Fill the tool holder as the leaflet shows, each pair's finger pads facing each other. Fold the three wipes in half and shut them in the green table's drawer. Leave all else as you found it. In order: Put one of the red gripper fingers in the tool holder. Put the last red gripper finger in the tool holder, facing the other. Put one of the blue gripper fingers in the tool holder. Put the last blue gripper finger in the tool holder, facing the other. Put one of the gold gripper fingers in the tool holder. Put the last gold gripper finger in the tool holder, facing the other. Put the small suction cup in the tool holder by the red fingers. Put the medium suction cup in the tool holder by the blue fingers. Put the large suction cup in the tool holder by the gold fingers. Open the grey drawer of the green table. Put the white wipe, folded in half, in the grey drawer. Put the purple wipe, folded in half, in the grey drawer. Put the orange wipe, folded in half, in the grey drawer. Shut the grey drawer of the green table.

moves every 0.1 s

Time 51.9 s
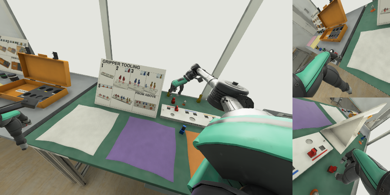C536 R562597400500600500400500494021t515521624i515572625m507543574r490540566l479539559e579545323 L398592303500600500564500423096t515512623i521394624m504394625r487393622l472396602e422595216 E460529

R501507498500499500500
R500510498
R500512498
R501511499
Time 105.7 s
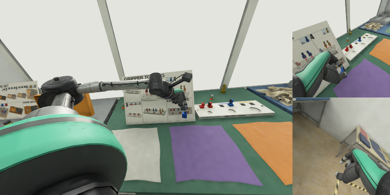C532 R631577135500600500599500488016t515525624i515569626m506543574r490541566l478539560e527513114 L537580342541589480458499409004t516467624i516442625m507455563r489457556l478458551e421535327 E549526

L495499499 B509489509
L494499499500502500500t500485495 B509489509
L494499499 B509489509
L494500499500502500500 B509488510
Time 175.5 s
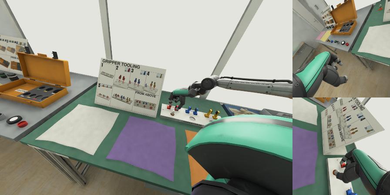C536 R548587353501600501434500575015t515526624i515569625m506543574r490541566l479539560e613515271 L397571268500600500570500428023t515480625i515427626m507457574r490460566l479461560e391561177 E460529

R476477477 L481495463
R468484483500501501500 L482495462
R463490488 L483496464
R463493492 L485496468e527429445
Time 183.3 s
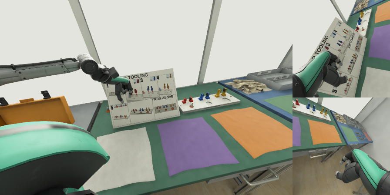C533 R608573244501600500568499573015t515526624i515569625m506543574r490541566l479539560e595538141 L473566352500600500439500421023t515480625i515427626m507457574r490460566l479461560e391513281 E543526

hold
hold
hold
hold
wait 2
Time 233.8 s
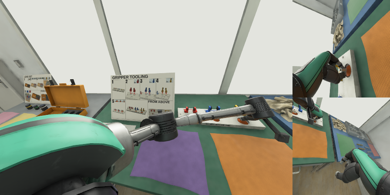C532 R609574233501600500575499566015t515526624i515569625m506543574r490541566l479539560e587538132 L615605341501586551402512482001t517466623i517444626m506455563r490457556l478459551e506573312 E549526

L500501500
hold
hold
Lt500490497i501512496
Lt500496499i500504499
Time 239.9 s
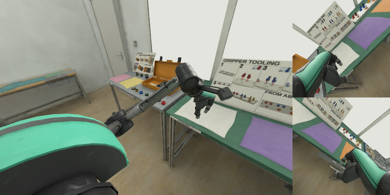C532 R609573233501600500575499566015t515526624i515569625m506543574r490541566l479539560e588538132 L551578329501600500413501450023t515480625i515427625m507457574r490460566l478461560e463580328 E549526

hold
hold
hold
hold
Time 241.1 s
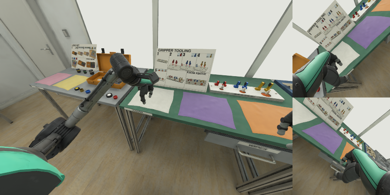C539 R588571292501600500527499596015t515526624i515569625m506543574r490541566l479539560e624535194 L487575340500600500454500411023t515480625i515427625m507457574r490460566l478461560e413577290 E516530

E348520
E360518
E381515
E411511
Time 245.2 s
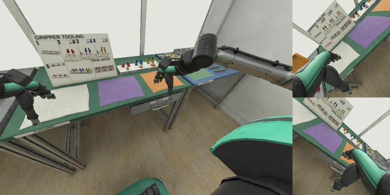C544 R523569334500600501457499590096t515488623i521606624m504606625r487607622l472604602e614534285 L415574305500600500524500403096t515512623i521396625m504394625r488393621l473399604e392575218 E474535

hold
hold
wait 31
R504507502503500501500t500511501i500491501m500494500r500495500l500497502
R508516505506500503500t500516501i500485501m500489500r500489500l500493504
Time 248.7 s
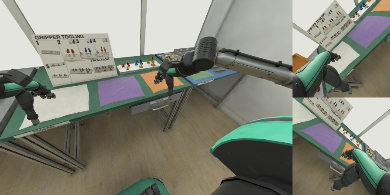C544 R524570335500600502457498590096t515490623i521604625m504605625r487606622l472604603e615531283 L415574305500600500524500403096t515512623i521395624m504394625r488393621l473399604e392575218 E474535

R513525508508500504500t500516501i500485501m500487500r500489499l500492504
R517531510511499505500t500514500i500488500m500487500r500490499l501491504
R519535511512499506500t500514500i500487500m500488500r500489500l501491504
R519536510512499507500t500512500i500488500m500488500r500487500l500493503
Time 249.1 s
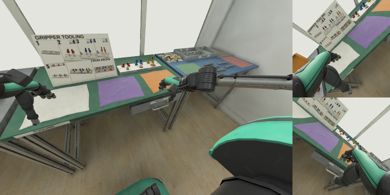C544 R531584341491598519458479588057t515512624i521583625m504587625r487589622l473592608e618518273 L415574305500600500524500403096t515512623i521395624m504394625r488393621l473399604e392575218 E474535

R519536510512500506500t500506500i500495500m500488500r500488500l500490501
R518536510512500506500t500503500i500496500m500495500r500490500l500489500
R517537510512499506500m500495500r500495500
R515538510512499505500m500501500r500497500
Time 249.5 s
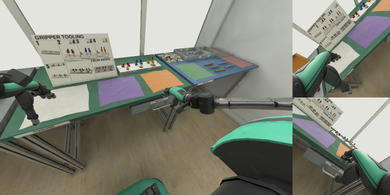C544 R538600346482592536460460583046t515517624i521577625m504578625r487578622l473579609e620522270 L415574305500600500524500403096t515512623i521395624m504394625r488393621l473399604e392575218 E474535

R511538511512500505500t500507500i500495500m500498500
R507539513512500505500t500501500i500499500m499500500
R505540513512499505500t500506500i500496500m500497500
R504538512511499505500t500497500i500502500m500499500
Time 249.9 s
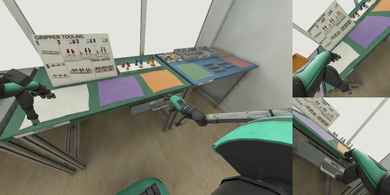C544 R541616353475582551464443574039t515521624i521574625m504577625r487577622l473579609e619534277 L415574305500600500524500403096t515512623i521395624m504394625r488393621l473399604e392575218 E474535

R503530509509500505500
R502521507507500504500
R501511503
R500503501502500500500
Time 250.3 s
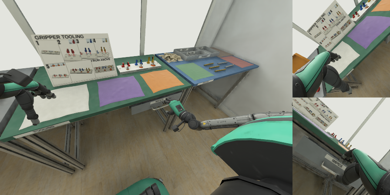C544 R541624355471577558466436569044t515518624i521576625m504576625r487577622l473579609e615542283 L415574305500600500524500403096t515512623i521395624m504394625r488393621l473399604e392575218 E474535

R500500500
hold
Rt500502500i500497500m500498500r500497500l500497500
R499504503t500503500i500498500m500499500
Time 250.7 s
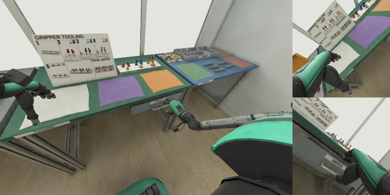C544 R541624355472576558466435568043t515518624i521576625m504576625r487577622l473578609e615542283 L415574305500600500524500403096t515512623i521395624m504394625r488393621l473399604e392575218 E474535

R498508506t501508499i500496499m500498500r500497500
R497514510499500500500t500501500i500499500m500500501
R496518513t500506500i500496500m500498500
R495520514t499497501i500501501
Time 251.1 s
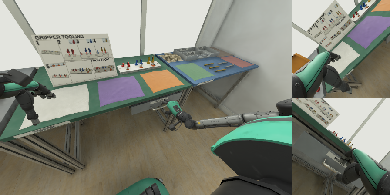C544 R540631360472577557466436569034t515523624i521572625m504574625r487574622l473576609e612547287 L415574305500600500524500403096t515512623i521395624m504394625r488393621l473399604e392575218 E474535

R495519514i500501500
R494519514
R494518513t500499500
R495514511
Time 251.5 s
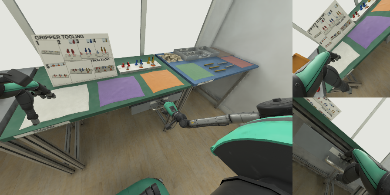C544 R537639366471577557466436569038t515520625i521573625m504573625r487574622l473576609e607554291 L415574305500600500524500403096t515512623i521395624m504394625r488393621l473399604e392575218 E474535

R496510508
hold
R499502500
R500500500
hold
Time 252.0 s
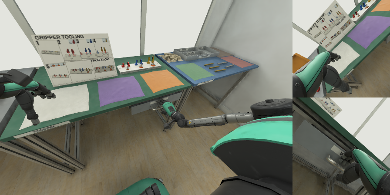C544 R536641368472577557466436569038t515521625i521573625m504573625r487574622l473576609e605557293 L415574305500600500524500403096t515512623i521395624m504394625r488393621l473399604e392575218 E474535

Rt500504500i500498500m500498500r500497500l500497500
Rt500506500i500495500m500495500r500495500l500494500
Rr500495500
Rt500505500i500495500m500495500r500495500l500495500
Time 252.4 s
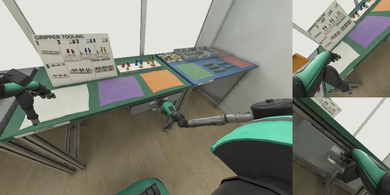C544 R536641368472577557466436569028t515526625i521569625m504569625r487569622l472571609e605557293 L415574305500600500524500403096t515512623i521395624m504394625r488393621l473399604e392575218 E474535

Rt500505500i500495500m500495500r500495500l500495500
Rt500505500i500495500m500495500r500495500l500495500
Rt500505500i500495500m500495500r500495500l500495500
Rt500505500i500495500m500495500r500495500l500495500
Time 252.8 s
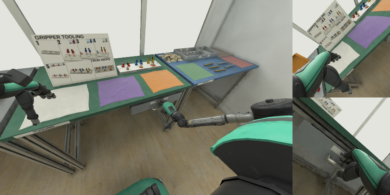C544 R536641368472577557466436569016t515532625i521563625m504563625r487563622l472565609e605557293 L415574305500600500524500403096t515512623i521395624m504394625r488393621l473399604e392575218 E474535

Rt500505500i500495500m500495500r500495500l500495500
Rt500505500i500499500m499500500r500495500l500495500
Rt500505500i500501500m500501500r500495500l500495500
Rt500505500r500499500l500495500
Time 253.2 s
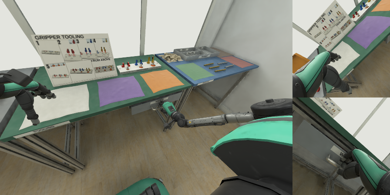C544 R536641368472577558466436569010t515537625i521562626m504562626r487559622l472558609e605557293 L415574305500600500524500403096t515512623i521395624m504394625r488393621l473399604e392575218 E474535

Rt500502500i500498500m500499500r500498499
Rt501513495i500492497m500496498r501496499l501500500
Rt503524489i499485495m500492497r501495498
Rt504533482i499481492m501490495r501494498
Rr501493497l500501500
Rt504531484i499481493m501490496
Rt504530484
Rl500499500
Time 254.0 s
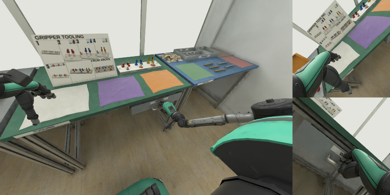C544 R537641368472577558466436569004t516541623i522561626m505561625r488558622l473558609e605557293 L415574305500600500524500403096t515512623i521395624m504394625r488393621l473399604e392575218 E474535

Ri498481492r500495498
R500501500
R501501497t503523489i499484494m500492497
R503504494t502515493i500490496m500495498r500498500
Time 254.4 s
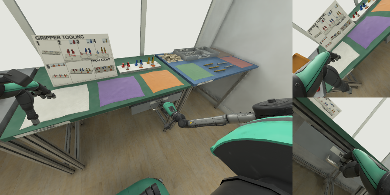C544 R537640367472576558466436569000t515550620i520557624m505559625r488554620l473557609e606556293 L415574305500600501524501403096t515512623i521395624m504394625r488393621l473399604e392575219 E474535

R506505489t502505498i500493498m500497499r500501501
R509504483t501499501i499496499m500498499
R510504479t501493502i500498499m499498499
R510503479i500497499
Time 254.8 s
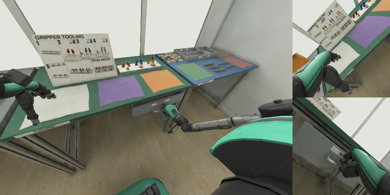C544 R540640360472576558467435569000t516547621i521561625m504563626r488555621l473557609e608555290 L415574305500600500524500403096t515512623i521395624m504394625r488393621l473399604e392575218 E474535

R510503480
R510503481t500499501
R510503481
R509501482
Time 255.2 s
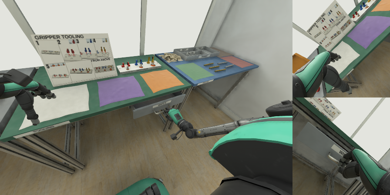C544 R544641352472577558467436569000t516545622i521557625m504560624r488555621l473557609e611552287 L415574305500600500524500403096t515512623i521395624m504394625r488393621l473399604e392575218 E474535

R509499482t500502500i500498500
R509499482t499496502i500500501m500499501r500499501l500498500
R509500482t499499502i500497501m500497501r500497501l500496500
R508500482i500496500m500496500r500496500
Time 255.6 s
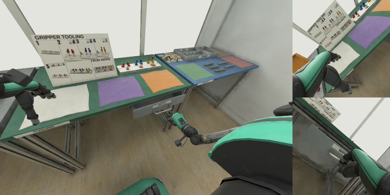C544 R548641344472577558466436569000t515542624i521556626m504558625r488554622l472554609e613550285 L415574305500600500524500403096t515512623i521395624m504394625r488393621l473399604e392575218 E474535

R509499482i500494500m500495500
R509500482i500495500m500495500r500498500
R506500487m500495500
R503500494t501511496i499493497m501498499
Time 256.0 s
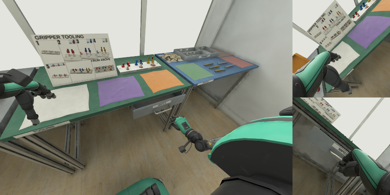C544 R551641338472577558466436569000t514542625i521553626m504552625r488551622l473553609e614548283 L415574305500600500524500403096t515512623i521395624m504394625r488393621l473399604e392575218 E474535

Rt502512496i499492497m501498499
Rt501506498i500496498m500500499
Rt501503499i500497499
Rt505505499i501506501m500503501
Rt529516492i503534503m499521507r498510503l498503501
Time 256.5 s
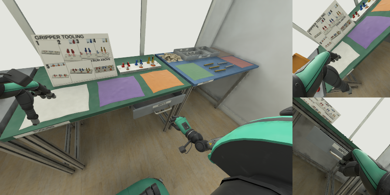C544 R551641338472577558466436569000t516545624i522556627m504554625r488551622l473553609e614547283 L415574305500600500524500403096t515512623i521395624m504394625r488393621l473399604e392575218 E474535

Rt544530480i505566491m499561504r496539504l492517502
Rt542540466i504579471m500583487r495574491l486543496
Rt517543459i502555471m501571476r497577477l488558482
Rt498535466r499554473l493548477
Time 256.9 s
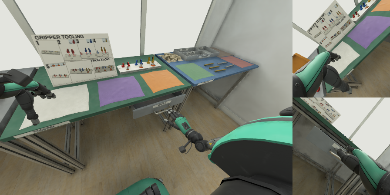C544 R551641338472577558466436569033t564591586i526638603m504641614r482630611l458603602e614547283 L415574305500600500524500403096t515512623i521395624m504394625r488393621l473399604e392575218 E474535

Rt500515482i500507492m501514488r501517488l498523485
Rt499505494i500498501m501505495r500504496l501508493
Rt502498501i498478512m501488506r501492505
Rt502497503i497456512m500462513r502474511l504489506
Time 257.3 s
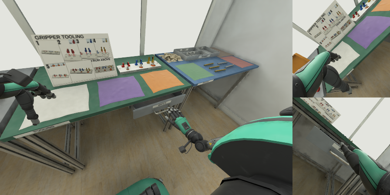C544 R551641338472577558466436569024t562601575i526634604m505646609r483638604l459618590e614547283 L415574305500600500524500403096t515512623i521395624m504394625r488393621l473399604e392575218 E474535

Rt502496503i497451503m500451507r503453508l507468509
Rt503496503i499464493m500454496r503450497l508460503
Rt502498501i500482493m500474493r502468493l506468496
Rt501498502m500488496l503483494
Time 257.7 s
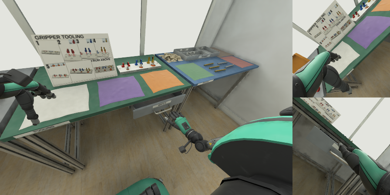C544 R551641338472577558466436569000t565597578i523582605m505588613r487581608l468575595e614548283 L415574305500600500524500403096t515512623i521395624m504394625r488393621l473399604e392575218 E474535

Rm500495498r500496498
Rl501496498
R499500502501500500500l501497498
R497501505502500501500r500499499
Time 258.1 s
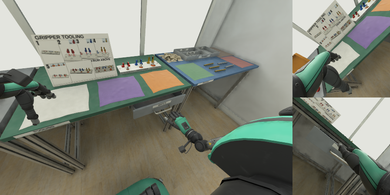C544 R551641339472576558467435569000t564596580i523581605m505584611r487579606l469569592e614548283 L415574305500600500524500403096t515512623i521395624m504394625r488393621l473399604e392575218 E474535

R495501509504500502500
R493502511505500503500
R492503513506500503500
R492503513506500503500
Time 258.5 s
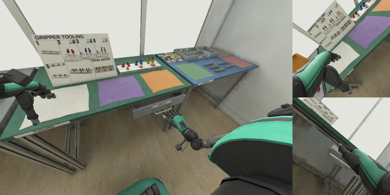C544 R548642344469570564469429563000t564596580i523581605m505584611r487578606l469569591e612553285 L415574305500600500524500403096t515512623i521395624m504394625r488393621l473399604e392575218 E474535

R492502513506500503500
R492502513506500503500
R492503513506500503500
R492503513506500503500
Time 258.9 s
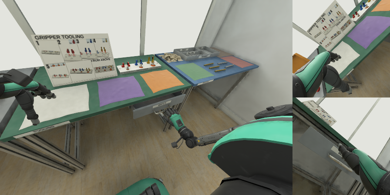C544 R544643350465563570473422557000t564596580i523581605m505584611r487578606l469569591e608559288 L415574305500600500524500403096t515512623i521395624m504394625r488393621l473399604e392575218 E474535

R492504513505500502500
R493505512504500501500
R494507511
R494509510
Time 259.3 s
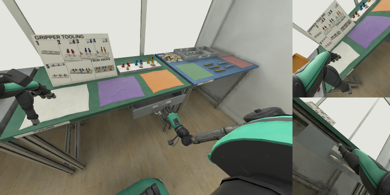C544 R541645355464559573474419553000t564596580i523581605m505584611r487578606l469569591e604565289 L415574305500600500524500403096t515512623i521395624m504394625r488393621l473399604e392575218 E474535

R496512506
R498514502
R500513500
R500512499
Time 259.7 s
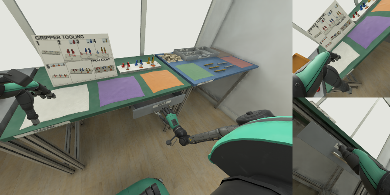C544 R541649357464558574474418552000t564596580i523581605m505590611r487578605l469569591e601569291 L415574305500600501524501403096t515512623i521395624m504394625r488393621l473399604e392575219 E474535

R500511500m500494499
R500509500r500500501
Rm501488499
Ri499499501m501487499
Rm501485499
R500506500m501484499
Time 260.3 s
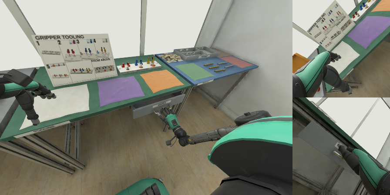C544 R541650357464557574475418551000t564596580i523580605m505593611r487578605l469569591e600570291 L415574305500600501524501403096t515512623i521395624m504394625r488393621l473399604e392575218 E474535

R500504500m501483498
R500500501i500501501m501483498r500501501
R499497501m500484497
R499495501i500502501m500483496
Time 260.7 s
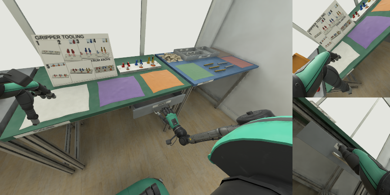C544 R540648357465558574474418552000t564596580i523579605m505586612r487577606l469569591e601569290 L415574305500600500524500403096t515512623i521395624m504394625r488393621l473399604e392575218 E474535

R500494501i500502500r500502501
R499495502i500502500
R498496503i500500499
R498498505m500494499r500500499
